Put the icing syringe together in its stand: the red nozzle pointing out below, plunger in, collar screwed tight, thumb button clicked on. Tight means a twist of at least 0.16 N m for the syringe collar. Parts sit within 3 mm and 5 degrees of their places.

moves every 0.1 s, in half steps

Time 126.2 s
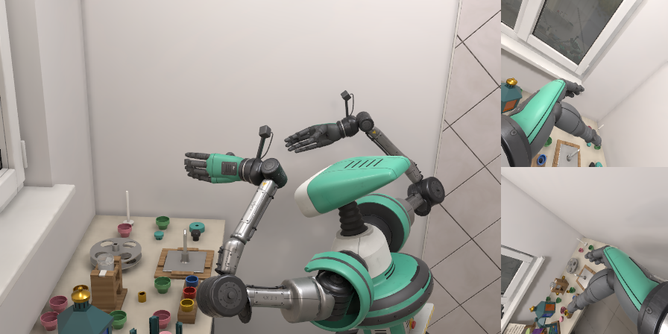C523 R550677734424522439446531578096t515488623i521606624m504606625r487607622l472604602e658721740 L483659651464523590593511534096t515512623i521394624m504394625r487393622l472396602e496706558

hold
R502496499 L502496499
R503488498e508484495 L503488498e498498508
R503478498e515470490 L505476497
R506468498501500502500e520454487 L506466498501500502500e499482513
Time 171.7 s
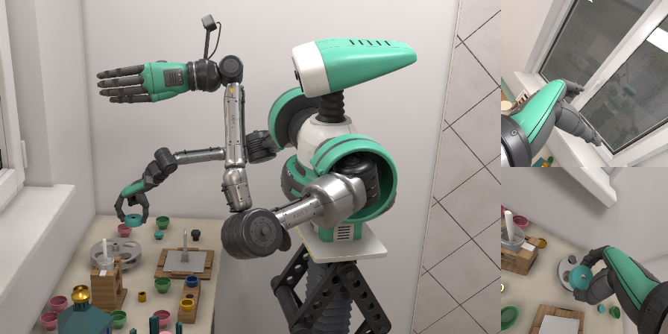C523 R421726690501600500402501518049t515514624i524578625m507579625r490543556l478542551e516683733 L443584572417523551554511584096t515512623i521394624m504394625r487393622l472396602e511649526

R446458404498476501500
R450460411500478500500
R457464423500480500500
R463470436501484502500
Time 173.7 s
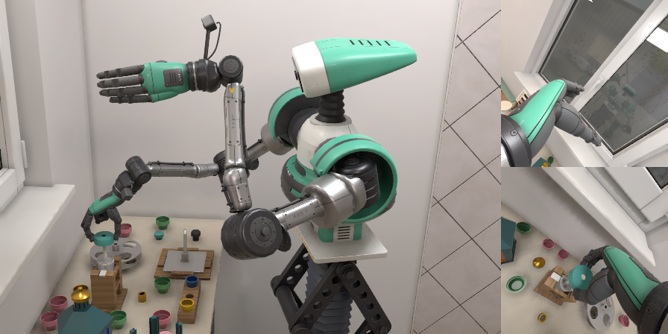C523 R409721650502600499400502496049t516514624i524578625m507579625r490543556l478542551e497689706 L443584572417523551554511583096t515512623i521394624m504394625r487393622l472396602e511649526

R502528499
R503530501
R501532502
R499538503e504504502
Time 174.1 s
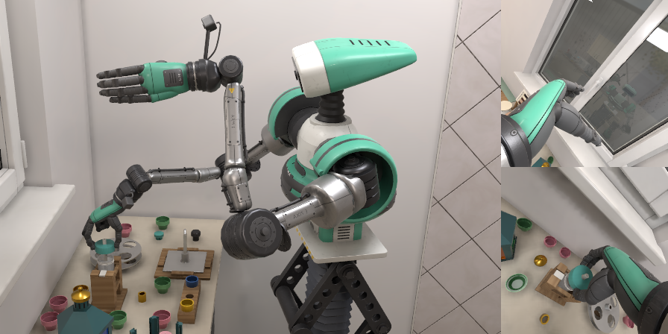C523 R410727650502600499400502496049t516514624i524578625m507579625r490543556l478542551e498690706 L443584572417523551554511583096t515512623i521394624m504394625r487393622l472396602e511649526

R498542501
R501538502
R502526499
R502514499t500515498m500493499
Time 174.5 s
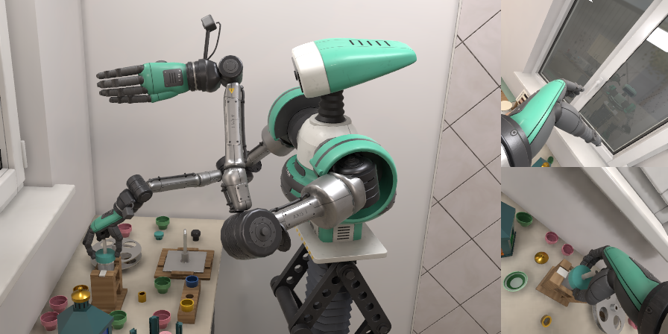C523 R410734650502600499400502496049t516514624i524578625m507579625r490543556l478542551e499691706 L443584572417523551554511583096t515512623i521394624m504394625r487393622l472396602e511649526

R500504500
hold
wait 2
R500500500500502500500
R500502500501508502500
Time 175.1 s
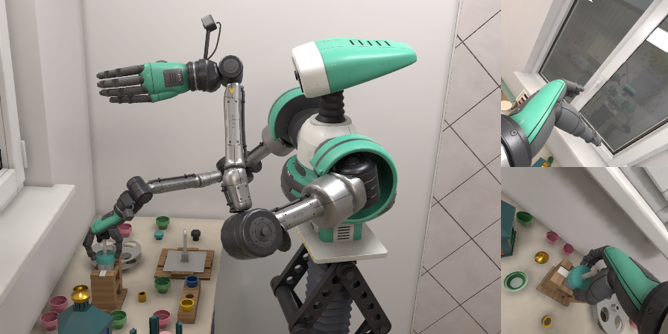C523 R410735650502600499400501497049t515514624i524578625m507579625r490543556l478542551e499692705 L443584572417523551554511583096t515512623i521394624m504394625r487393622l472396602e511649526

R500502500502530499500
R501504502502560499500
R501502502502584499500
R501502502503594501500
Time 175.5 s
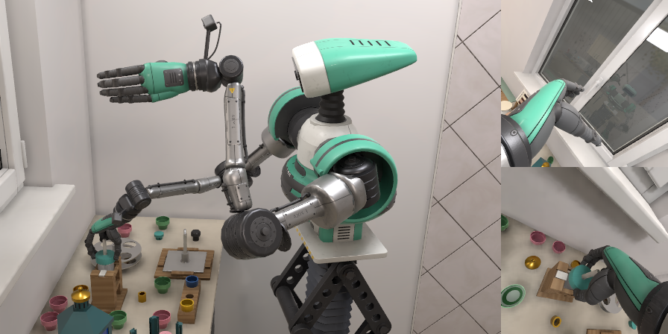C523 R409735650502600499405502532049t515514624i524578625m507579625r490543556l478542551e498694697 L444584572417523551554511583096t515512623i521394624m504394625r487393622l472396602e511649526

R504502502503598501500
R504502502503598501500
R504502502502576499500
R503502501502540499500
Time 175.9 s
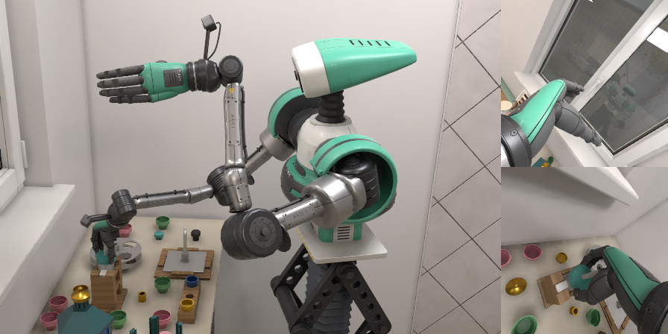C523 R410735651501600499442501582049t515514624i524578625m507579625r490543556l478542551e493692680 L443584572417523551554511584096t515512623i521394624m504394625r487393622l472396602e511649526

hold
hold
hold
Rt501512499i499494500m499494499
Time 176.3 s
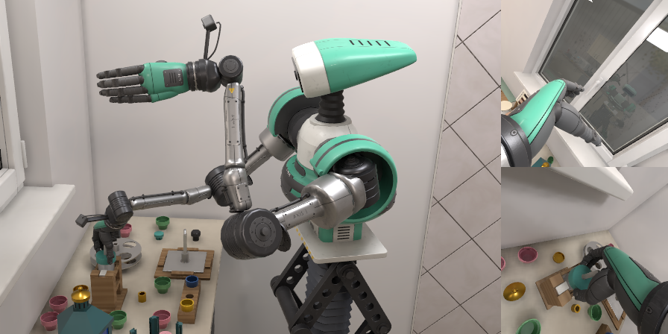C523 R410735651501600500447501585049t515514624i524578625m507579625r490543556l478542551e493692678 L443584572417523551554511583096t515512623i521394624m504394625r487393622l472396602e511649526

R500502500t500504500i500498500m500498500
R501502497t500499500i500501500m500501500
R502502496t500499500i500501500m500501500
R502502496500496500500t500498500i500502500m500502500
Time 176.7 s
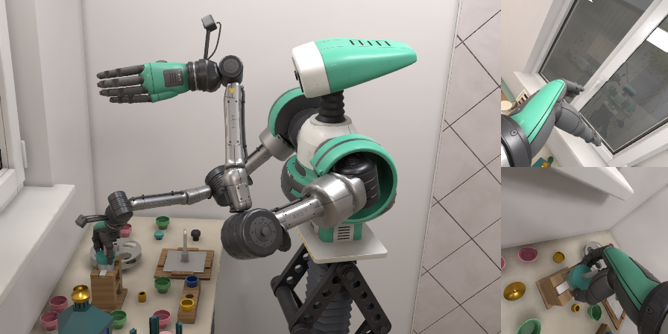C523 R410736651501600500447501585053t515513624i525581625m507581626r490543556l478542551e493691678 L444584572417523551554511583096t515512623i521394624m504394625r487393622l472396602e511649526

R502502496500488500500t500497500i500502500m500502500
R502502499497454499500t500494500i500505500m500505500r500499501l500499501
R500500500497414499500i499506500m500505500r500500503e527518590
R499500503498388501500i499504500r500498506l500499504
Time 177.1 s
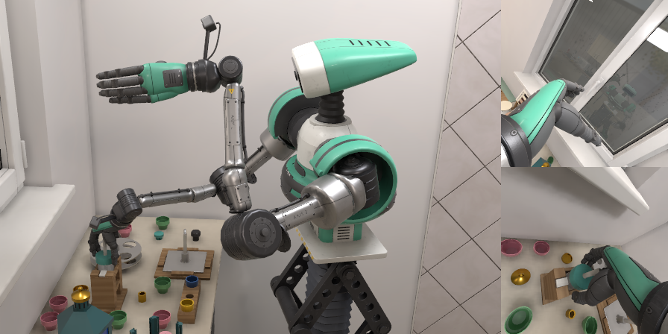C523 R410736650502600500418502558064t515508624i524586625m507587626r490543558l478541552e496694686 L443584572417523551554511583096t515512623i521394624m504394625r487393622l472396602e511649526

R499498503498382501500t500499500i499501500m500501500r500499503
R501500502497382499500r500497504l501499506
R500498500497384499500r500499505l501500503
R498498501498386501500l500500503
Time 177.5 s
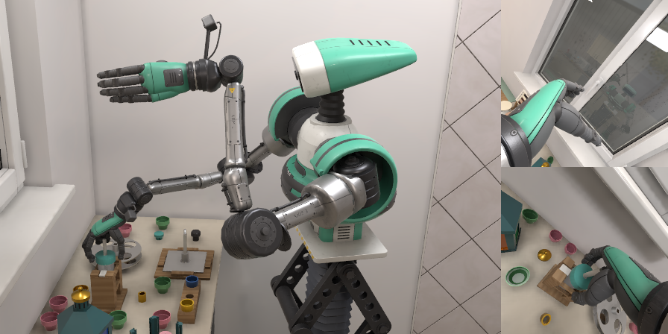C523 R410736650502600501402502481065t515507624i524587625m507587626r490540564l478540557e500692705 L444584572417523551554511583096t515512623i521394624m504394625r487393622l472396602e511649526

R498498501497388502500r500500502l500500502
R498498504496390500500r500500501e473454532
R498496504496392500500
R495496503497392499500
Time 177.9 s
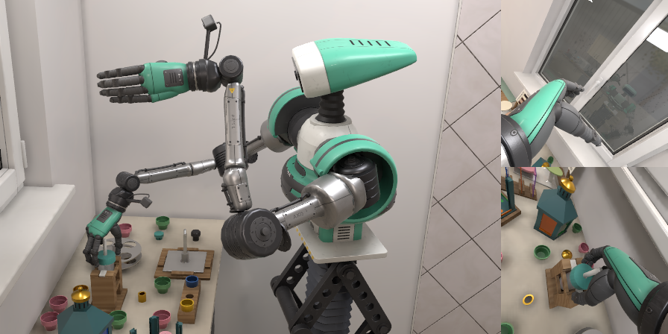C523 R410736650502600500442501419065t515507624i524587625m507587626r490540566l478540559e495684712 L444584572417523551554511583096t515512623i521394624m504394625r487393622l472396602e511649526

R497496499497390499500l501499501
R499496498497416499500
R501496497498456501500
hold
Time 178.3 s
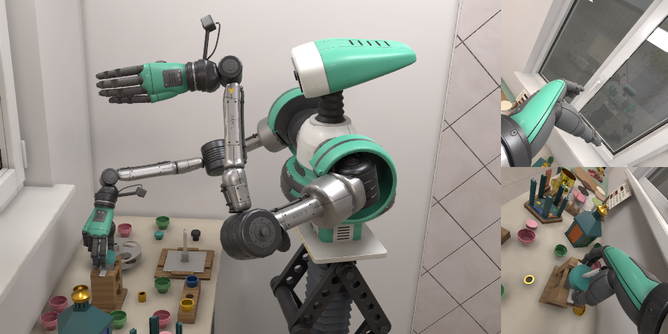C523 R410736650501600500486500401065t515507624i524587625m507587626r490540566l479539560e487679702 L443584572417523551554511583096t515512623i521394624m504394625r487393622l472396602e511649526

hold
hold
R500498500t500504500i500497500m499497500
R497496499t500505500i500495500m499495500
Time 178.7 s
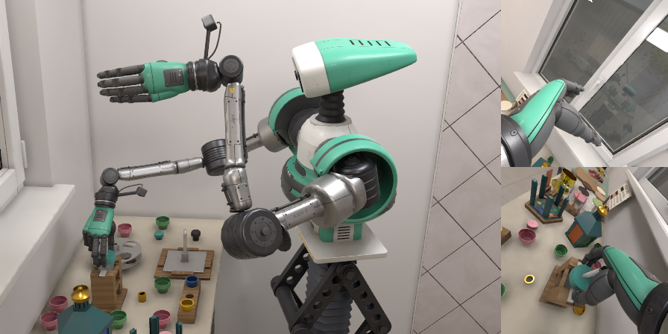C523 R410736650501600500486500401061t515509624i524585625m506585626r490540566l479539560e487679702 L444584572417523551554511583096t515512623i521394624m504394625r487393622l472396602e511649526

R497494499500502500500t500505500i500495500m500495500
Rt500504500i500495500m500495500
R500496500500502500500t500504500i500495500m500494500
Rt500499500i500495500m500494500
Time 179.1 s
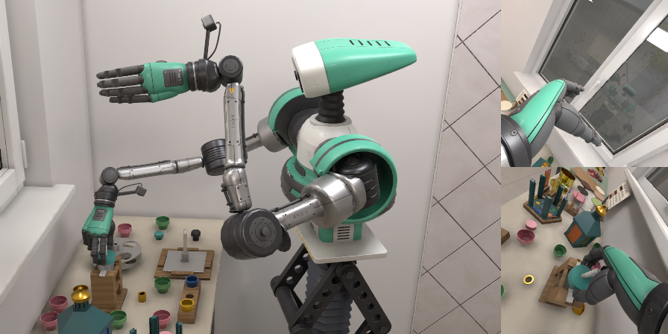C523 R410735650501600500484500401052t515512624i524579625m506579626r490540566l479539560e487679702 L443584572417523551554511583096t515512623i521394624m504394625r487393622l472396602e511649526

R500498500500502500500t500499500i500499500m500499500
Rt500508500i500498500m500498499r500500499l500500499
R500500500500502500500t501516498i500496499m500496498r500500497l500500497
R500498500500508500500t501520497i499493499m500493498l501500497
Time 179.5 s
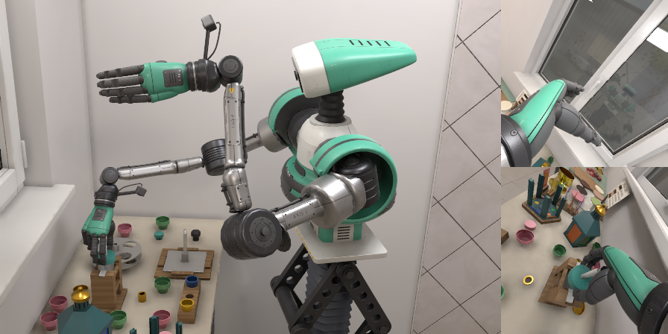C523 R409735650501600500483500401050t515514624i524579625m506579625r490540564l479539558e487679702 L443584572417523551554511583096t515512623i521394624m504394625r487393622l472396602e511649526

R500500500500544500500t501517497i499492499m500492498r500500497
R498500501500582500500t502518497i499490499m500490498r500500497l501501497
R498498501501604502500
R498498501501606502500r500500497l500500498e543528534
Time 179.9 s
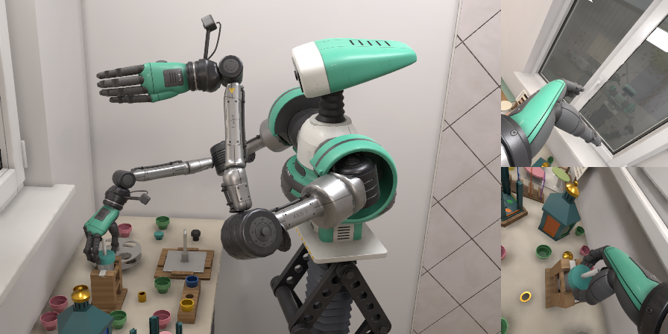C523 R409735651502600501434502425049t515514624i524578625m507578625r490540561l479540555e494683711 L444584572417523551554511583096t515512623i521394624m504394625r487393622l472396602e511649526

R500498500498606501500r500501497l500500498
R499498498498608501500
R497498499501612502500
R498498501503616501500r500501498l500501498
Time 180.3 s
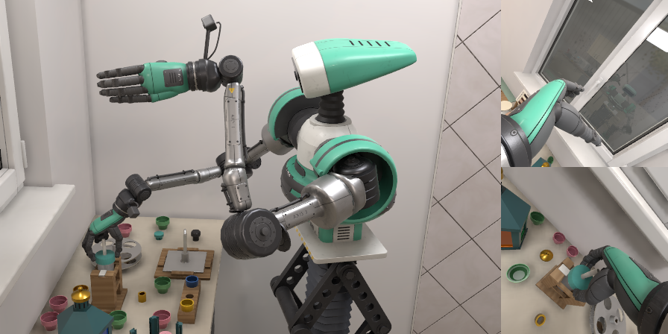C523 R409735651502600499402501480049t515514624i524578625m507578625r490541559l479540553e498689709 L443584572417523551554511583096t515512623i521394624m504394625r487393622l472396602e511649526

R499498503503618501500
R499498503502618499500
R499498503502618499500r500501499l500501499e469500396
R501498502504618500500
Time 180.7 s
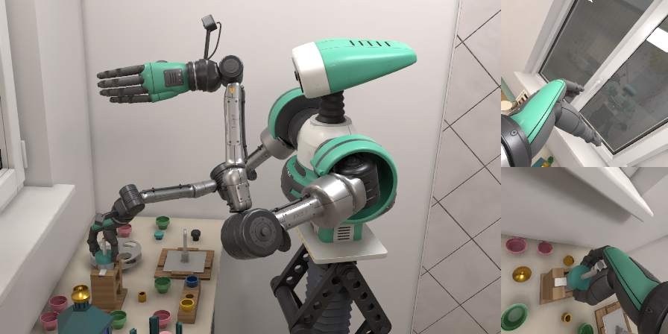C523 R409735651501600498424502565049t515513624i524577625m507577625r490542557l478541551e495693692 L444584572417523551554511584096t515512623i521394624m504394625r487393622l472396602e511649526

R504498502504590500500
R503498501503546498500
hold
hold
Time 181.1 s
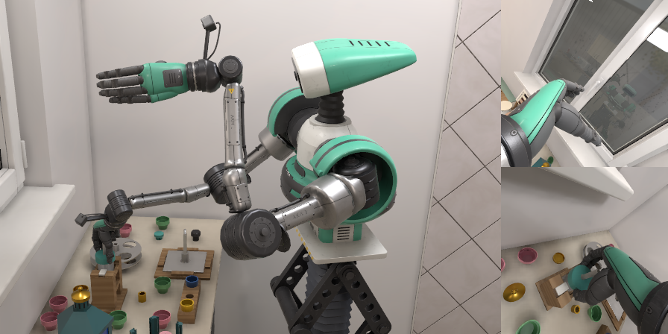C523 R409735651501600499447501585049t515513624i524577625m506577625r490542556l478541551e492691680 L443584572417523551554511583096t515512623i521394624m504394625r487393622l472396602e511649526

hold
hold
hold
Rt501513499i499495500m500495499r500501500
Rt500504500i500498500m500498500r500501500
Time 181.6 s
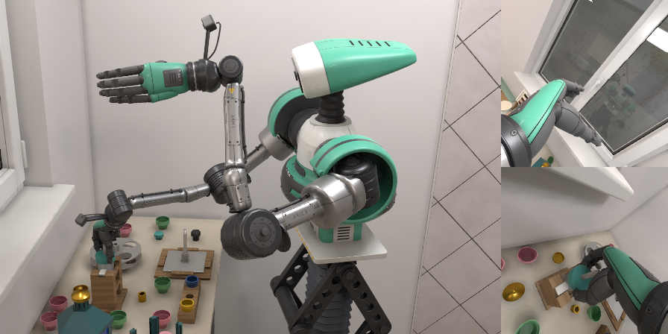C523 R409735651502600500447501585049t515513624i524578625m507577625r490542556l478541551e492691680 L443584572417523551554511583096t515512623i521394624m504394625r487393622l472396602e511649526

R502498499t500499500i500501500m500501500r500499500
R503498498500498500500t500499500i500501500m500501500r500499500
R504498495t500499500i500502500m500502500
R503500498500490500500t500498500i500502500m500502500
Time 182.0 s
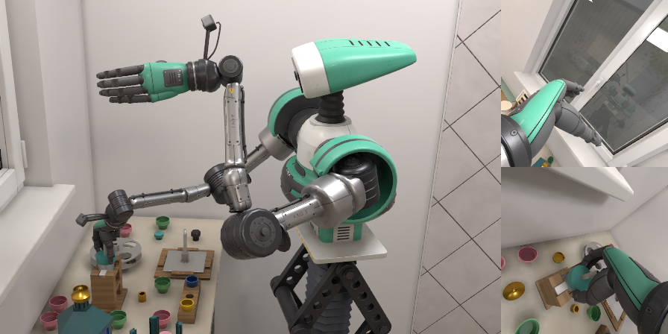C523 R410735651502600500446501584053t515511624i524579626m507579626r491542556l478541551e492691680 L443584572417523551554511583096t515512623i521394624m504394625r487393622l472396602e511649526

R500500500500454500500t500494500i500507500m500507500r500500502l500499501
R498502501498414501500t500496500r500500504l500499503
R501502502498390501500t500498500r500499503l501497504e533508610
R501500502497384499500r500499506l501499505
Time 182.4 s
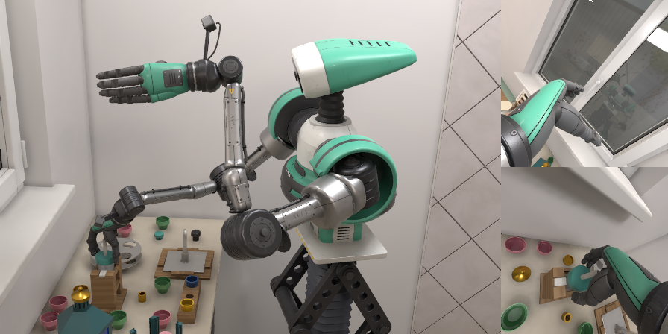C523 R409735651501600500413501549064t515507624i524586626m507586626r491541560l478540554e496693693 L443584572417523551554511583096t515512623i521394624m504394625r487393622l472396602e511649526

R501498502497382499500
R501500502497384499500r499499504l500500502
R500500500497386499500r499500502l500500502
R498500501497388499500r500500502
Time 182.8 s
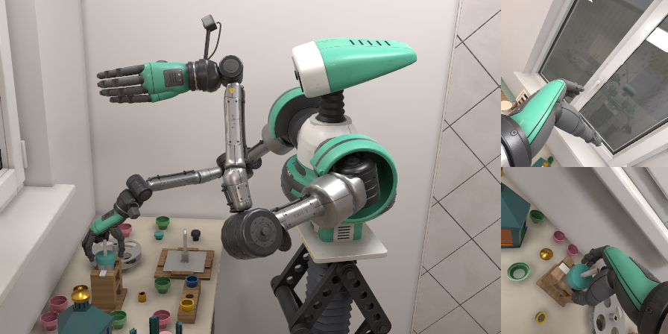C523 R410735651502600501404503471064t515507624i524586626m507586626r490540565l479539557e499689710 L444584572417523551554511583096t515512623i521394624m504394625r487393622l472396602e511649526

R498498501496392500500l500500502e477458527
R498498504496396500500r500500501
R497498502497396499500
R498498501497392499500
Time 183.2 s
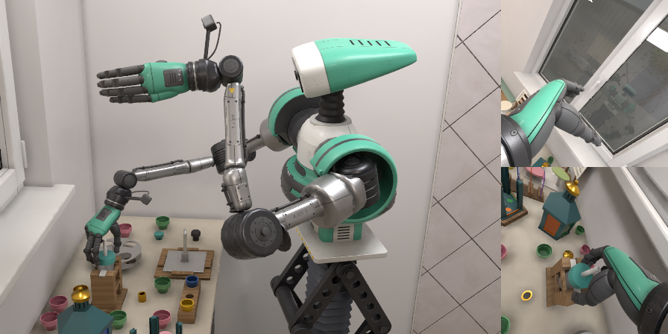C523 R410736651502600501448502414064t515507624i524586626m507586626r490540566l478539559e493682711 L444584572417523551554511583096t515512623i521394624m504394625r487393622l472396602e511649526

R501496497497412499500
R501496497497452499500
hold
hold
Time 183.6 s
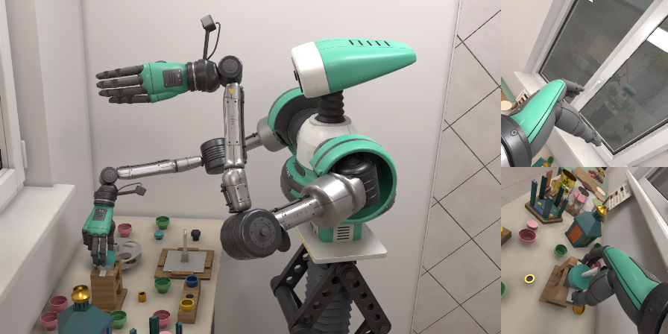C523 R410735651502600500486500401064t515507624i524586626m507586626r490540566l478539559e486678702 L443584572417523551554511583096t515512623i521394624m504394625r487393622l472396602e511649526

hold
R500500500t500503500i500498500m500497500
R501500497t500505500i500496500m500495500
R500500496500502500500t500505500i500496500m500495500
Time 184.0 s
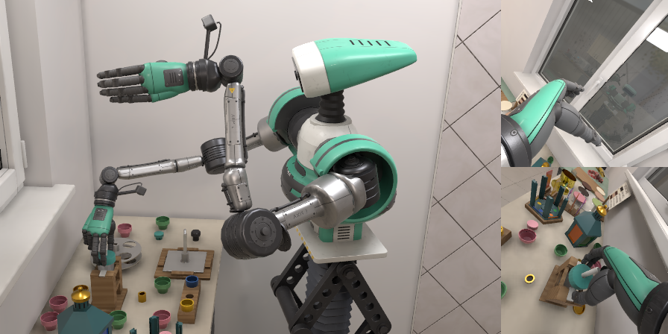C523 R410735651502600500486500401060t515509624i524584626m507584626r490540566l478539559e486678702 L444584572417523551554511583096t515512623i521394624m504394625r487393622l472396602e511649526

R500500496t500505500i500496500m500495500
Rt500504500i500495500m500494500
R502500499501502502500t500504500i500495500m500494500
R500500500t500499500i500495500m500499499
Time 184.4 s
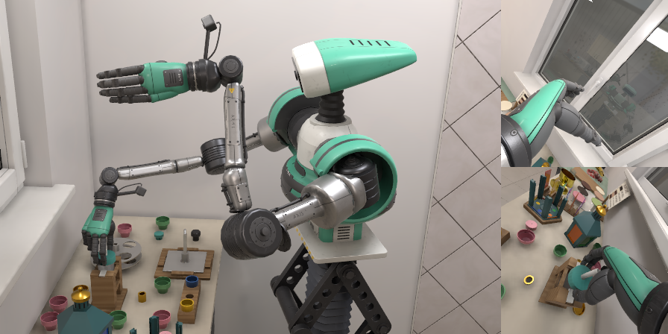C523 R410735650502600500484500401052t515512624i524579626m507579626r490540566l478539559e487679702 L443584572417523551554511583096t515512623i521394624m504394625r487393622l472396602e511649526

R500500500500502500500t500503500i500499500m500498499
Rt501511499i499497499m500495498r500500498l501500499
R500498500500508500500t501518498i499494499m500492498r500500497l501500497
R498500501500544500500t501519498i499492499m499491498
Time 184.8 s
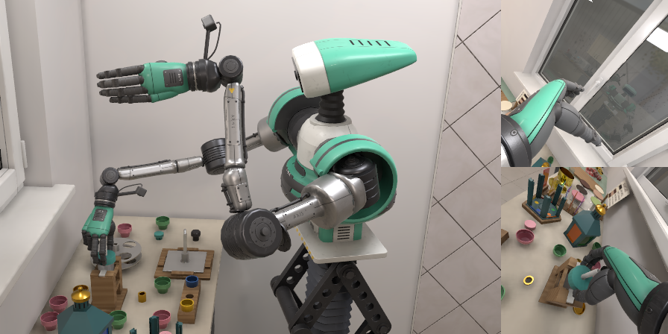C523 R410735650502600500482500402050t515513624i524578625m507578625r490540565l479539558e487679703 L443584572417523551554511583096t515512623i521394624m504394625r487393622l472396602e511649526

R498500501500582500500i499491499m499490498r500500497l501500497
R499500503501602502500t502518497r500500497
R499498503499602503500l501501498e540524536
R498498501499604503500m500490498r500500497l500500498
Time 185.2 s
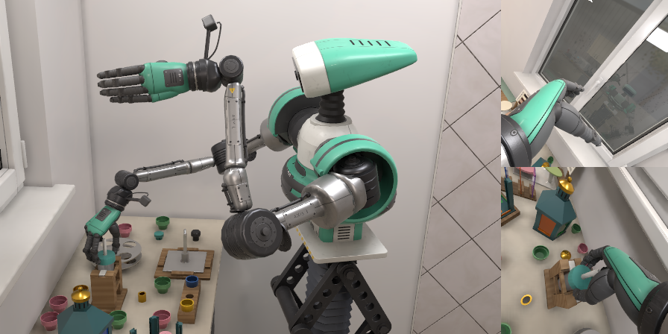C523 R409735651502600500429501430049t515514624i524578625m506578625r490540561l479539555e495683713 L444584572417523551554511583096t515512623i521394624m504394625r487393622l472396602e511649526

R497498499500608500500
R497498499500612500500t501518497r500501497l500500498
R498498501501614502500
R499498503503616501500
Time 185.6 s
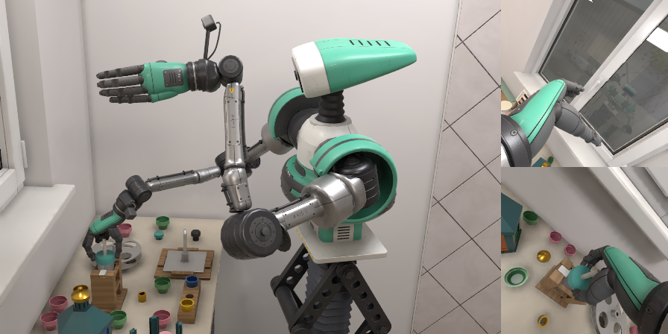C523 R409736651502600499400502498049t515514624i524578625m506577625r490541558l479540553e498690707 L443584572417523551554511583096t515512623i521394624m504394625r487393622l472396602e511649526

R499498503503618501500r500501498l500501499
R501498502503618501500
R501498502504618500500e463486391
R503496501503592498500t500519497m500491498r499501499l500501499
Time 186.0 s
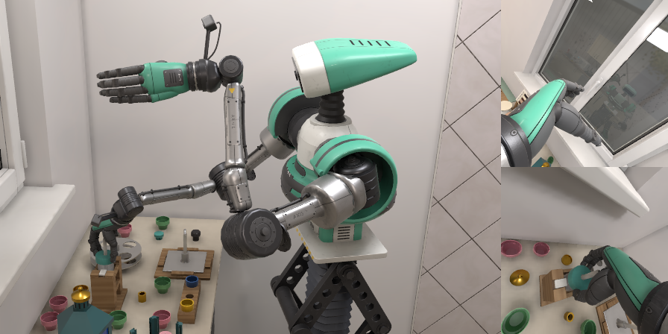C523 R409736651501600499429502571049t515513624i524578625m506577625r490542556l478540552e493692687 L444584572417523551554511584096t515512623i521394624m504394625r487393622l472396602e511649526

R503496501503550498500
R502498503502516499500
hold
hold
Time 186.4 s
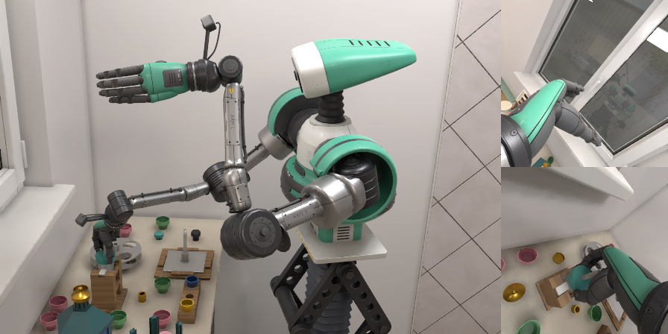C523 R409735651501600499447501585049t514513624i524577625m506577626r490542556l478541551e491690681 L443584572417523551554511583096t515512623i521394624m504394625r487393622l472396602e511649526

R501500502
Rt501514498i500494499m500493498r500501500
R502500499t500505500i500498500m500498500r500501500
Rt500499500i500501500m500501500r500499500
R502498496500498500500t500499500i500502500r500499500
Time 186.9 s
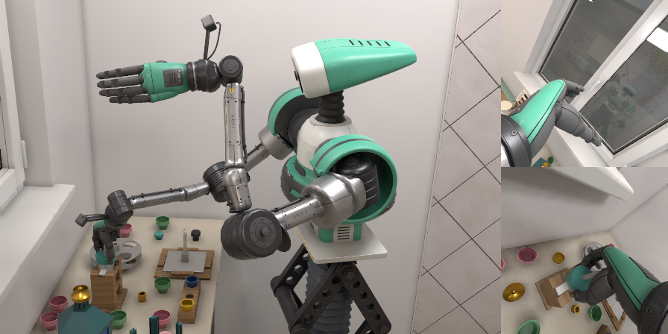C523 R409735651501600499447501585051t514512624i524578625m506578626r490543556l478541551e491690681 L443584572417523551554511583096t515512623i521394624m504394625r487393622l472396602e511649526

R504498495t500499500i500502500m500502500
R504500495500498500500t500498500i500502500m500502500
R503500498500492500500t500495500i500506500m500507500r500500501l500499501
R500500500500454500500t501496500i500506500r500498503l501498503
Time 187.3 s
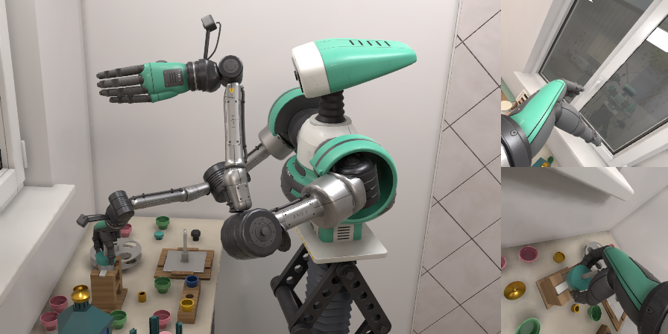C523 R410735651501600499445501583058t514509624i524582625m506582626r490542556l478541551e491690682 L443584572417523551554511583096t515512623i521394624m504394625r487393622l472396602e511649526

R498500501499414498500r500499506l501499505
R499502503499388498500t501500500r500499504l501499504
R501500502497384499500
R501500502498382501500r500500502l500500502e523480602
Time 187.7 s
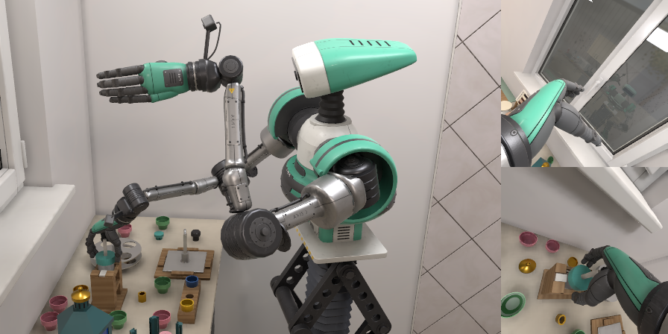C523 R410736651502600500405502531064t515507624i524586625m506586626r490540561l479539556e497692699 L444584572417523551554511583096t515512623i521394624m504394625r487393622l472396602e511649526

R501498502498384501500l500500502
R501500502497386499500r500500502
R500498500496392500500r500500502l500500502
R498498501496396500500r500500502e480460525
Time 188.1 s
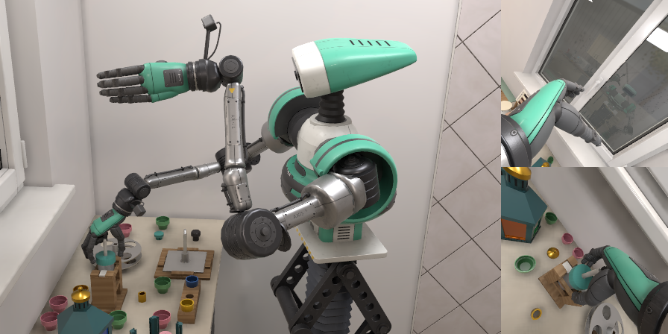C523 R410736650502600501411502454064t515507624i524586625m506586626r490540564l478539558e497686713 L444584572417523551554511583096t515512623i521394624m504394625r487393622l472396602e511649526

R497498502496398500500r500500502
R497498502497396499500l501500501
R497498499497392499500
R499496498497410499500
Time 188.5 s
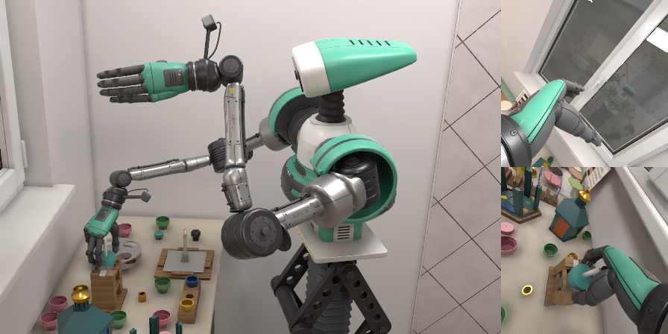C523 R410736651502600500463501407064t515507624i524586625m506586626r490540566l479539559e490680708 L444584572417523551554511583096t515512623i521394624m504394625r487393622l472396602e511649526

R499496498498448501500
hold
R501500502
R504500502500500500500
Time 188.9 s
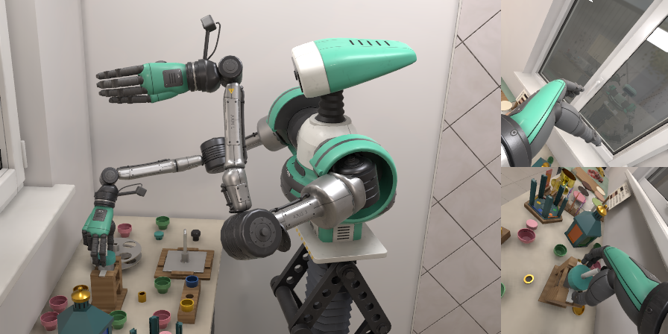C523 R410735650501600500485500401064t515507624i524586625m506586626r490540566l479539559e486678703 L443584572417523551554511583096t515512623i521394624m504394625r487393622l472396602e511649526

Rt500503500i500498500m500497499
R500500500t500506500i500495500m500495499
R499500498500502500500m500495500
Rt500505500i500495500m500495500
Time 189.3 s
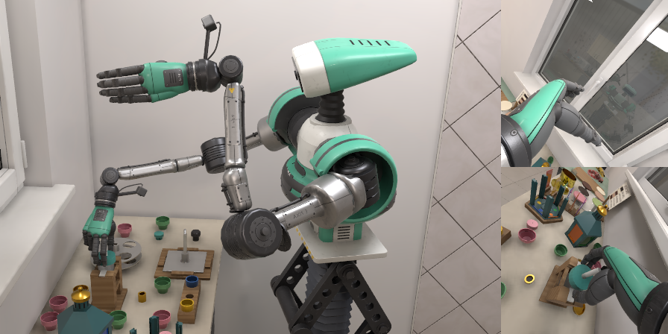C523 R410735651501600500486500401057t515511624i524583625m506583625r490540566l479539559e487678703 L443584572417523551554511583096t515512623i521394624m504394625r487393622l472396602e511649526

R501500497t500504500i500495500m500495500
R499500498500502500500t500499500i500495500m500499500
Rt500503500i499499500m500499500
R500498500t501511499i499497499m500497499r500500498l500500498
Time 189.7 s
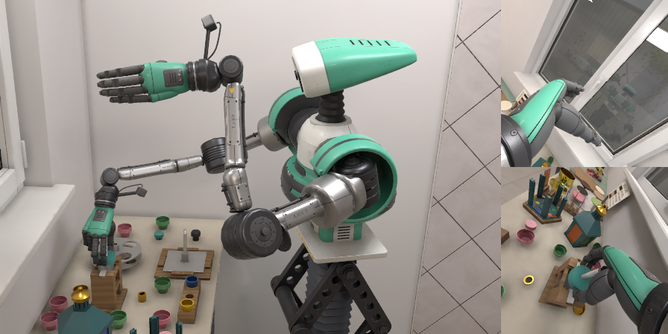C523 R410735650501600499484500401052t515512624i524579626m506580625r490540566l479539559e487678703 L444584572417523551554511583096t515512623i521394624m504394625r487393622l472396602e511649526

R500498500500502500500t501518498i499495499m500493498r500500497
Rt501518497i499492499m500492498l501500497
R500498500500506500500t501518497i499491499m500490498r500500497
R498500501500540500500r500500497l501501498
